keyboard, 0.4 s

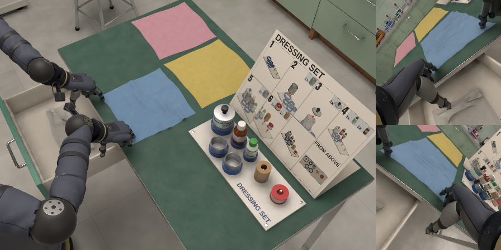R -223 1060 677, -2 100 -1, 78 3 62, 70, tips 15 -12 123, 15 102 125, 6 44 74, -10 40 66, -21 39 60. L -342 1059 845, -3 100 -1, -88 -3 -47, 67, tips 15 12 123, 16 -96 126, 6 -43 74, -10 -40 66, -21 -39 59. Base. Camera 1895, 0 82 58, 100 0 0

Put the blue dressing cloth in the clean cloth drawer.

R> d1 r7 w1 x5 index 0 -2 0 L> d3 r7 w2 x1
